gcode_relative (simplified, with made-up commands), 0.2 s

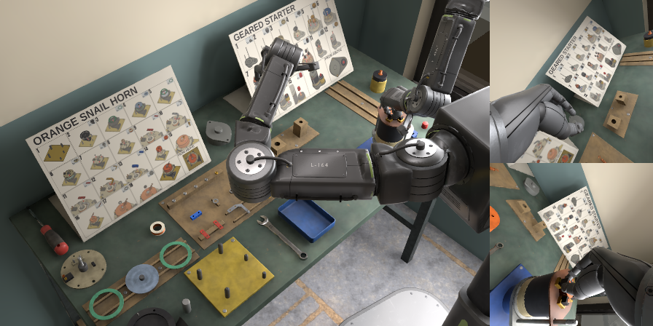R 386 -39 180, 20 -33 -92, 97 19 15, 0, tips 13 30 105, 13 48 106, 6 38 53, -8 34 48, -18 34 43. L 533 240 272, 0 0 -100, -97 26 0, 8, tips 13 -25 105, 13 -54 105, 6 -37 62, -8 -33 56, -18 -33 50. Base. Camera -352 811 1164, 59 -32 -74, -49 -87 -1

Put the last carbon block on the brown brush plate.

T1 G91 G1 X-0.4 Y0.5 Z-2.0
T2 G91 G1 X0.0 Y0.0 Z0.0 A0.0 B0.0 C0.0 S7.4
